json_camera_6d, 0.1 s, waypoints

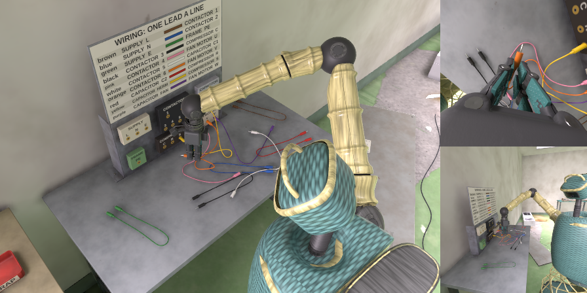R -97 30 1448, -4 70 71, 15 -70 70, 10. Base. Camera 1193, 0 -70 -72
{"arm": {"position": [-0.097, 0.030, 1.448], "rotation": [-0.988, -0.136, 0.072, 0.147, -0.702, 0.696], "gripper": 0.010}, "base": [0.000, 0.000, 0.000]}

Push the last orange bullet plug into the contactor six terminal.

{"arm": {"position": [-0.057, -0.070, 1.489], "rotation": [-0.721, -0.520, 0.458, 0.692, -0.514, 0.507], "gripper": 0.000}, "base": [0.000, 0.000, 0.000]}
